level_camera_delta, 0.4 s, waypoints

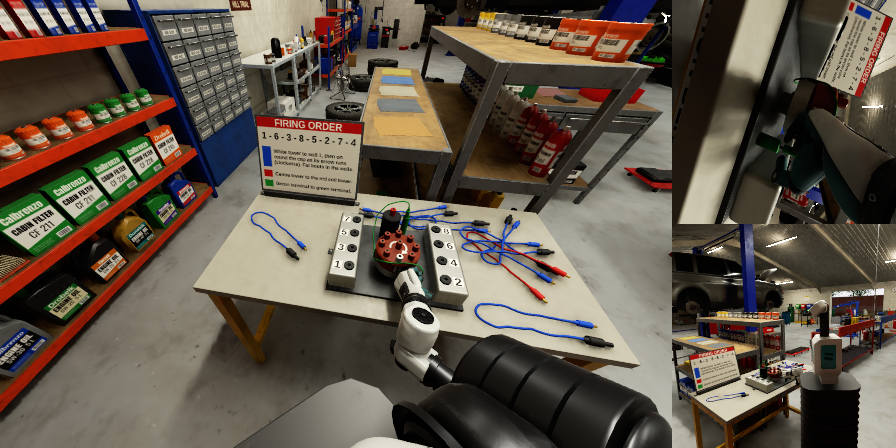R 255 595 376, 75 47 47, -56 6 83, 11, tips 17 28 106, 19 65 106, 7 43 74, -10 41 65, -22 40 58. Base. Head -30 42. Camera 651, 1 69 73, 100 -1 0

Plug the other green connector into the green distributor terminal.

R500488511505503503494t500505500i499497502m500500501r500500501l500500502 B500500501
